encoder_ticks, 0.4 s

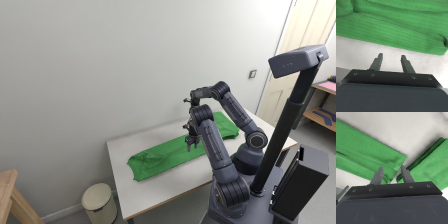R joints -15 51 -55 77 25 61 -41, 542 -363 187, 0 0 -100, 11 -99 0, 50. L joints -40 61 0 87 -22 47 37, 411 -115 124, 0 1 -100, -35 -94 0, 52. Torso joints 590. Base. Camera 25 702 1016, 49 -68 -55, -81 -59 -1
1875,2631,1424,2919,2327,2739,1587,50,1588,2744,2054,3040,1801,2586,2474,52,590,0,0,2048

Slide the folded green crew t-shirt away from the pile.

1920,2653,1415,2919,2363,2713,1658,47,1499,2849,2077,2918,1823,2623,2525,67,590,0,0,2048
